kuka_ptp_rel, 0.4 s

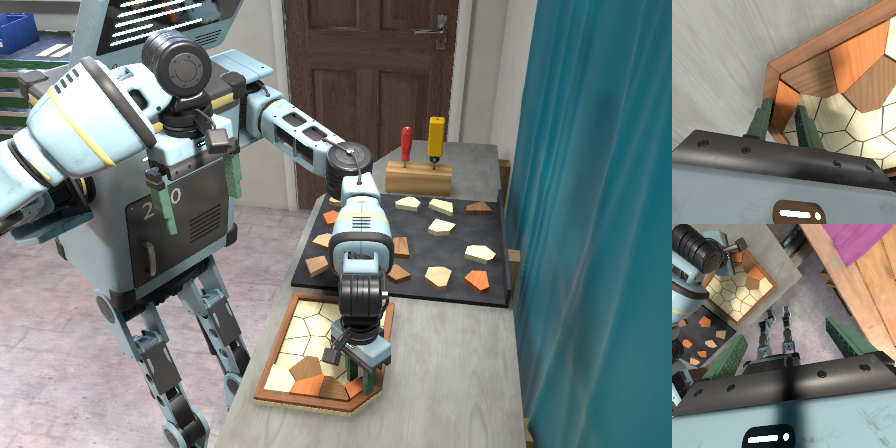R joints 130 35 -77 97 -63 113 -109, 399 -167 447, 0 0 -100, 0 -100 0, 110. L joints 92 1 -97 54 85 -76 -47, 552 2 35, 1 -1 -100, -98 19 -1, 33. Torso joints 493. Base. Camera 998 -584 877, -54 64 -55, 78 63 -3

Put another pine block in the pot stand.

L: PTP_REL {A1 0.58, A2 0.30, A3 0.36, A4 0.77, A5 0.18, A6 -0.70, A7 0.31}
L: GRIP(41.6)
